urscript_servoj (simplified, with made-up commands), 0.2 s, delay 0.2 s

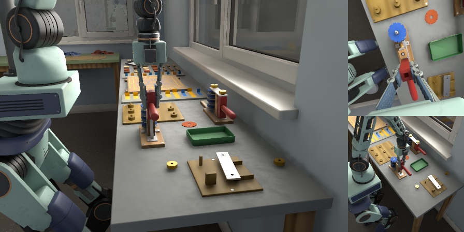R joints 27 14 30 140 -14 30 -75, 333 7 136, -1 0 -100, 100 0 -1, 25. Torso joints 336. Base. Camera 268 -857 384, 15 93 -33, 99 -16 -1
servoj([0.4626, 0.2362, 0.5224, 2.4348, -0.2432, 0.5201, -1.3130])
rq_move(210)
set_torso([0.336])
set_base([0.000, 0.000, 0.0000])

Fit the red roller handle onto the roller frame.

servoj([0.2945, 0.4214, 0.3466, 2.4564, -0.4693, 0.3229, -1.1010])
rq_move(224)
